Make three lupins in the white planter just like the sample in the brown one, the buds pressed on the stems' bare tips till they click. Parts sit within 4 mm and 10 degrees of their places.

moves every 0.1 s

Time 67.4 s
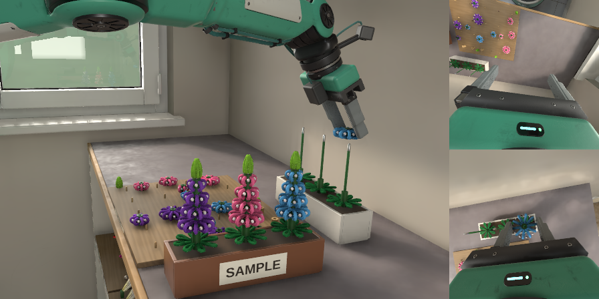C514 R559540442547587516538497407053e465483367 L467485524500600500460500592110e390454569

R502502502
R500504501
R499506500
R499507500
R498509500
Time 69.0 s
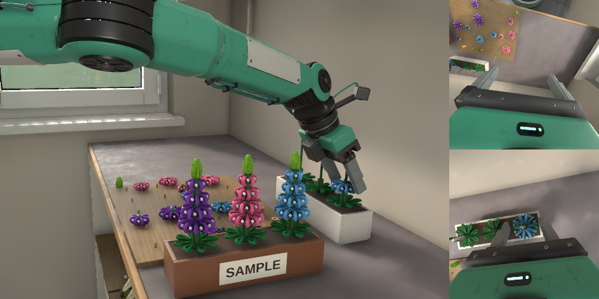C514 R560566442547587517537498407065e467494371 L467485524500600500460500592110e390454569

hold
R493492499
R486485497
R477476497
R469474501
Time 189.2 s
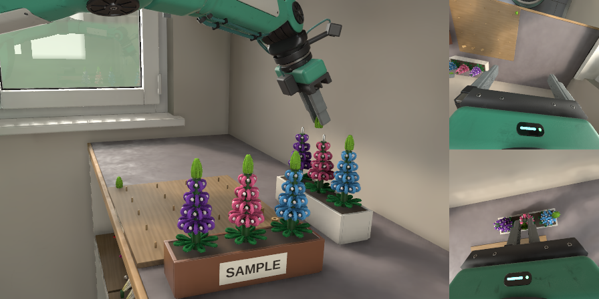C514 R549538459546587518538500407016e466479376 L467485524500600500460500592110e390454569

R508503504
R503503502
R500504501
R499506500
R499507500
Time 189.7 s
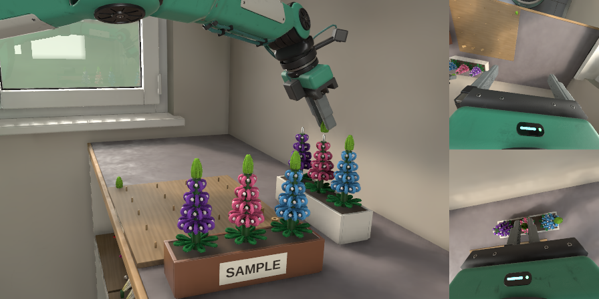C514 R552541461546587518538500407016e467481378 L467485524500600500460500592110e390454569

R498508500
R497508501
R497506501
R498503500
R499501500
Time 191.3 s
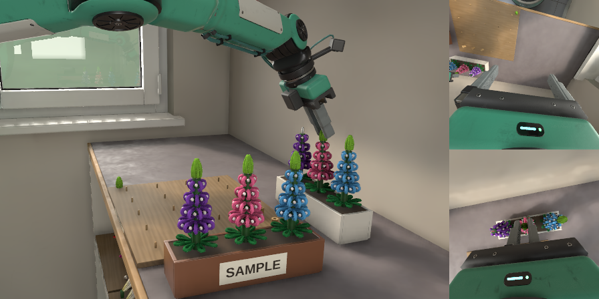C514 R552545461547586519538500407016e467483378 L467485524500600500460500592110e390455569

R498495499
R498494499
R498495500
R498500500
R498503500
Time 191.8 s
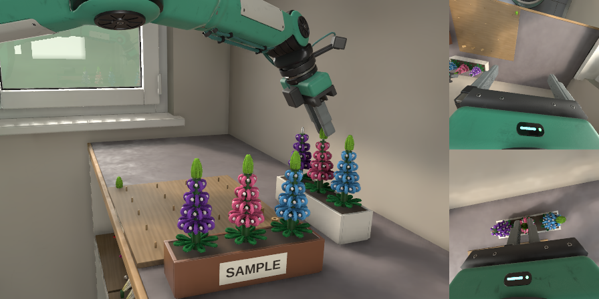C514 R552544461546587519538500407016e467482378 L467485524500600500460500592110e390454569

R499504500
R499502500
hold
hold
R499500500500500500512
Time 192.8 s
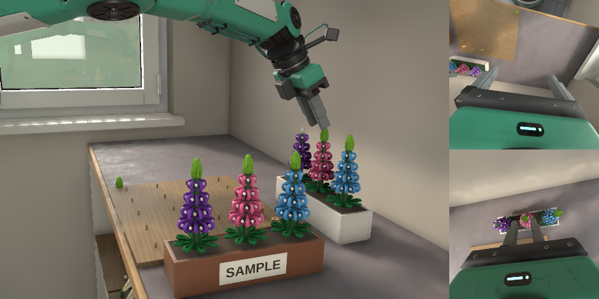C514 R546540460547586519538500407028e466478373 L467485524500600500460500592110e390454569

R452501512500501500503
R449512517
R448518519
R448518519500501501500
R448517519500502500500e503499511
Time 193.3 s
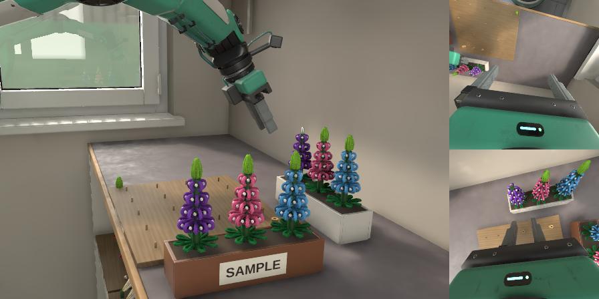C514 R520545467547586518536500407031e464476370 L467485524500600500460500592110e390455569

R447517519e503496513
R448517520500501500500
R448518520
R448519519500501501500
R447518519
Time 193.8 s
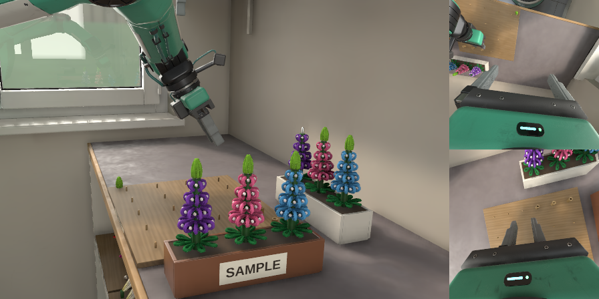C514 R493555475547587517534500406031e466476378 L467485524500600500460500592110e390454569

R448518519500501500500e507506529
R448518519500501500500e506505534
R447518519500502500500e506507538
R448518519e505511540
R448518519500501500500e504513542
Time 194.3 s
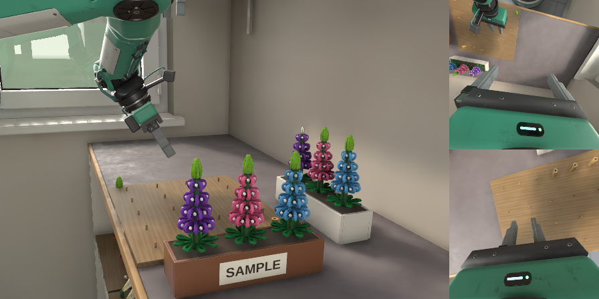C514 R466564484548586516531500405031e469479395 L467485524500600500460500592110e390454569

R448519518e502515545
R449517518500501500500e500516546
R452516517e497517546
R462513513e497515535
R475508508e497510523
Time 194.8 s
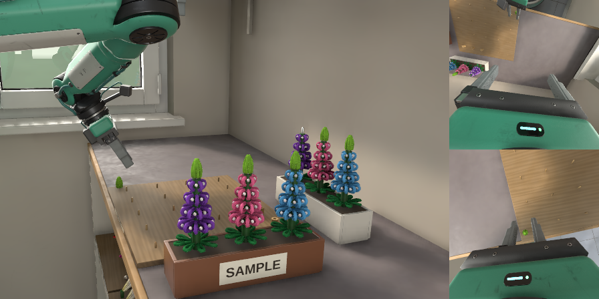C514 R441573492548586515530499405031e468487418 L467485524500600500460500592110e390454569

R488504503
hold
R499499500500501500500
hold
hold
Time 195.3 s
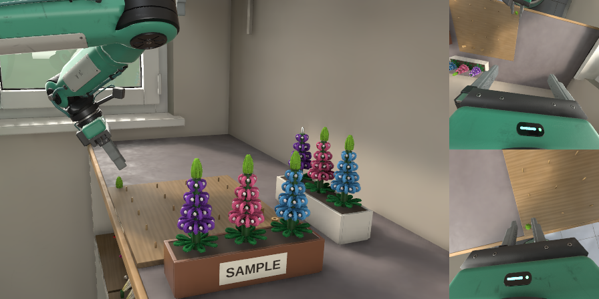C514 R438574493548586514529499404031e467488421 L467485524500600500460500592110e390455569

hold
hold
R500499498
hold
R500500499
hold
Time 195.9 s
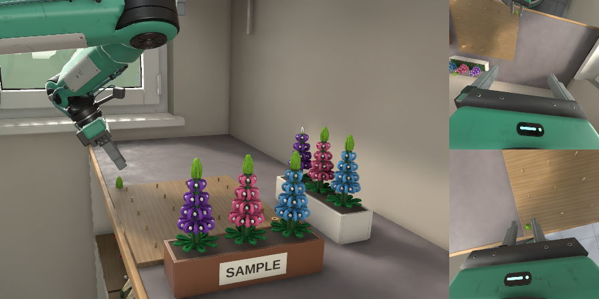C514 R438574493548587514529500404031e467488421 L467485524500600500460500592110e390455569

hold
hold
R498504497
R497510495
R498518495
R499522497
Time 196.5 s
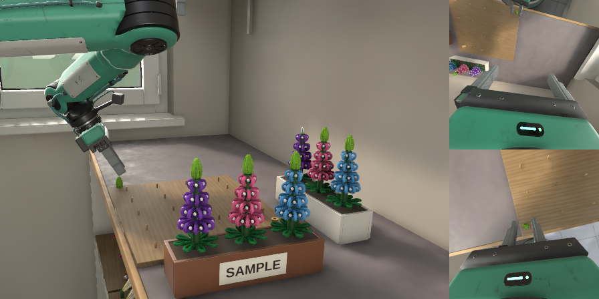C514 R438578492548587514529500404031e467491421 L467485524500600500460500592110e390455569

R499519498e500513503
R498513499e500507503
R499505500
R499501500
hold
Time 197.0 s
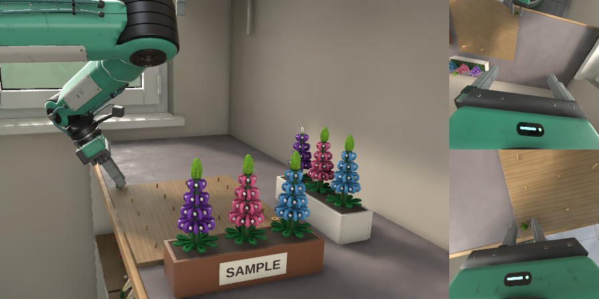C514 R438585491548586514529500404031e467495422 L467485524500600500460500592110e390454569

R499500499500500500469
hold
hold
hold
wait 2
R499492500
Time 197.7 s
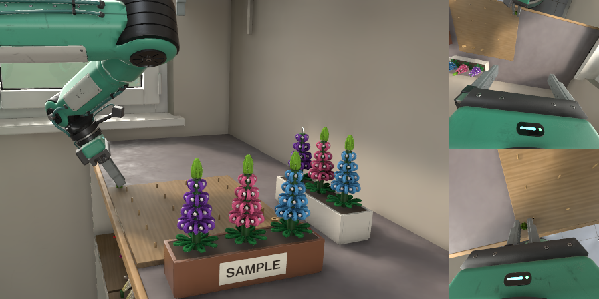C514 R438585491548587514529499404016e467495422 L467485524500600500460500592110e390454569

R501483500
R507474498
R515470496500499500500
R529472494e503476470
R542476492500499500500e502478464
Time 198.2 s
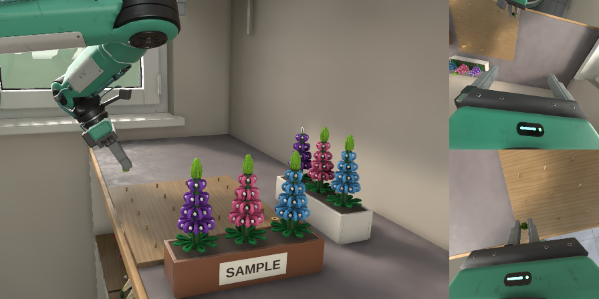C514 R444573491548587515530500405016e468486414 L467485524500600500460500592110e390454569

R549480490500499500500e502483459
R550481490e501487460
R550481490500499500500e499488465
R549480490e498489468
R549480490500499499500e497492473
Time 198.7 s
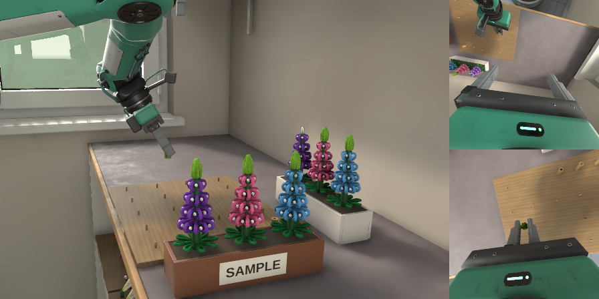C514 R471563487547587516532500405016e469479395 L467485524500600500460500592110e390454569

R549480491500499499500e497493476
R549481491500499500500e497495480
R549480491500499500500e497495483
R549480490500498500500e498498486
R549480490e498498489
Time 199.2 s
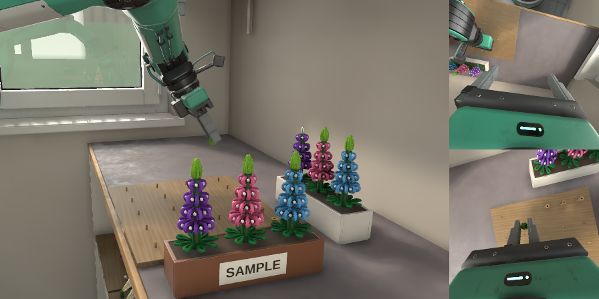C514 R497554483547587517535500406016e467476385 L467485524500600500460500592110e390454569

R548480490500499499500
R548481491500499499500
R549480491
R548481491500499500500
R547481491
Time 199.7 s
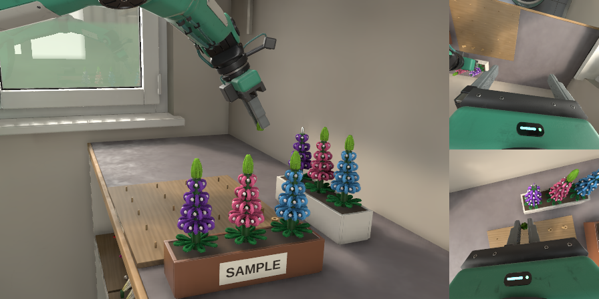C514 R523544479546587518536500407016e467476383 L467485524500600500460500592110e390455569

R543482492500499499500
R533485494500499499500e502501510
R520491496
R509495498
hold
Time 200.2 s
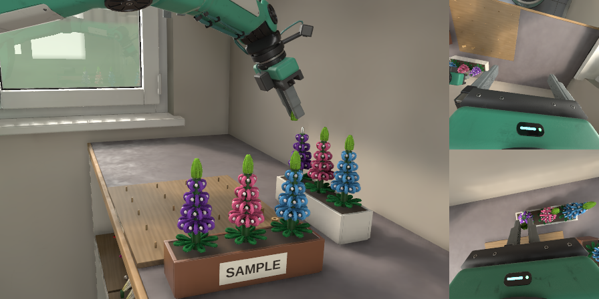C514 R539538476546587518538499407016e467476385 L467485524500600500460500592110e390454569

hold
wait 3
R498498501
hold
hold
hold
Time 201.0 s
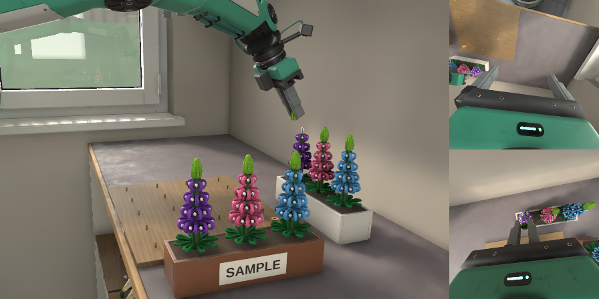C514 R539538477547587518538499407016e467476386 L467485524500600500460500592110e390454569

R505499503
R512500505
R512502505
R508502504
R503503502
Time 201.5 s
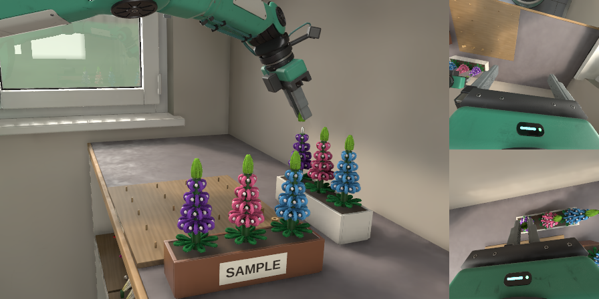C514 R544539479546587518538499407016e468478390 L467485524500600500460500592110e390454569

R500504500
R499506500
R499507500
R498508500
R498508500
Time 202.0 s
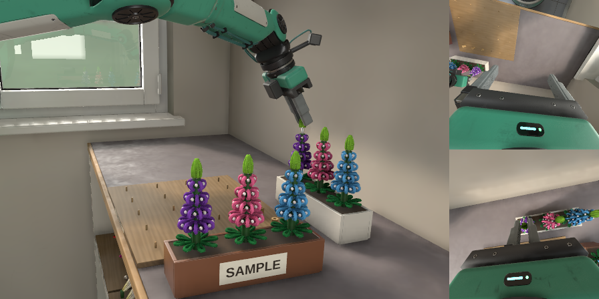C514 R544543479547587518538499407016e469480390 L467485524500600500460500592110e390454569

R498506500
R499504500
hold
hold
R498499500
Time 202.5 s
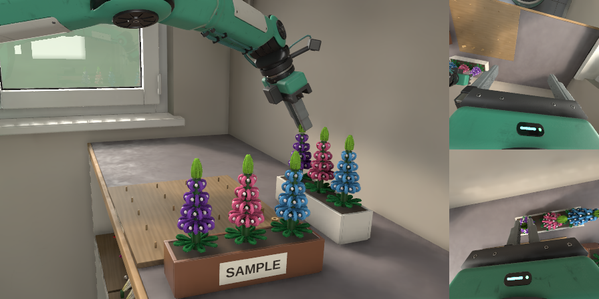C514 R544545479547586518538499407016e469481390 L467485524500600500460500592110e390454569

hold
hold
R499503500
R499507500
R498510500
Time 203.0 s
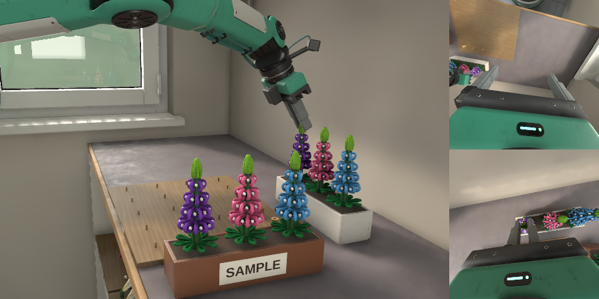C514 R544546479547586519538500407016e469481390 L467485524500600500460500592110e390454569

R499512500
R500513499
R500511499
R499507499
R499503499
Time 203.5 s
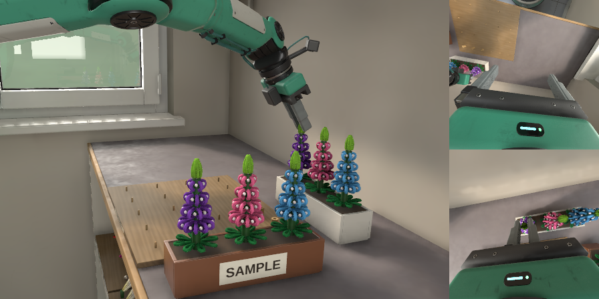C514 R544546479548586519538499407016e469482390 L467485524500600500460500592110e390454569

R499498499
R499494499
hold
hold
R498500500
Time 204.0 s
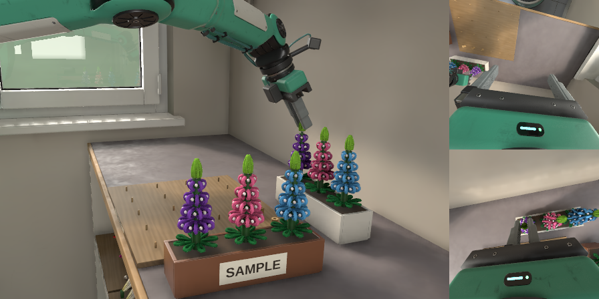C514 R544545479547586519538500407016e469481390 L467485524500600500460500592110e390454569

R498503500
R499504500
R499502500
hold
R498501500
hold
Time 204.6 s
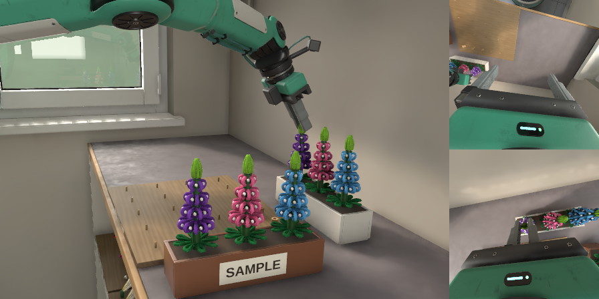C514 R544546479547586519538500407016e469482390 L467485524500600500460500592110e390454569

hold
R499499499500500501512
R498496499
R493489498
R486481496500500500532
